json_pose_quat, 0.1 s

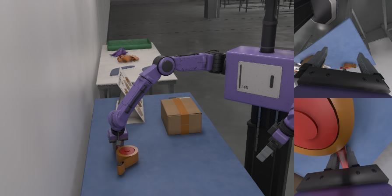R 516 -550 31, -19 -28 -94, 84 -55 0, 26. L 396 153 197, 0 -50 -87, 100 1 0, 94. Base. Camera 1473 490 822, -71 -61 -35, -64 76 -4
{"right": {"position": [0.516, -0.550, 0.031], "rotation": [0.080, 0.866, 0.470, -0.151], "gripper": 0.026}, "left": {"position": [0.396, 0.153, 0.197], "rotation": [0.182, 0.681, 0.685, -0.182], "gripper": 0.094}, "base": [0.000, 0.000, 0.000]}

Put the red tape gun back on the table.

{"right": {"position": [0.517, -0.550, 0.022], "rotation": [0.080, 0.867, 0.469, -0.147], "gripper": 0.062}, "left": {"position": [0.395, 0.154, 0.198]}}
